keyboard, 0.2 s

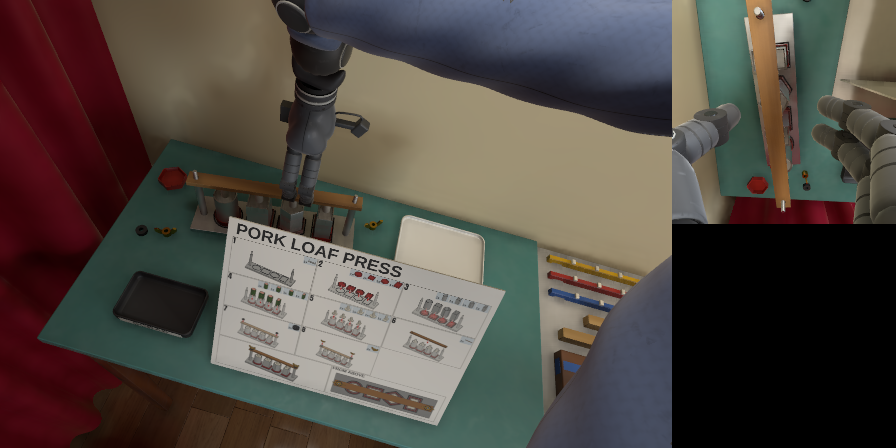R 23 576 475, 0 100 0, -23 0 -97, 73, tips 0 -54 177, 15 41 178, -15 40 178. Base. Camera 1608, 11 83 55, 99 -13 0

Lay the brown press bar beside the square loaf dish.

> a13 f9 w6 q2 x18 thumb 0 7 0 index 0 -3 0 middle 0 -2 0
